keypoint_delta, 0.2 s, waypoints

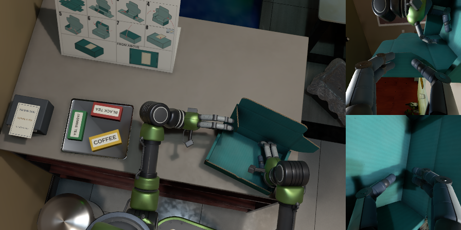R 309 1331 278, -11 71 69, 11 -68 72, 34, tips 0 -25 145, 12 26 146, -12 26 146. L 178 1207 337, 98 -10 -15, 12 99 12, 35, tips 0 26 145, 12 -26 147, -12 -26 147. Base. Camera 1365, 0 96 29, 100 0 0

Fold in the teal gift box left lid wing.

R500511501494528468505477527t500466501i500501500m500509502 L526501502501503507498498491t500501500i500500500m500500500 B500500500
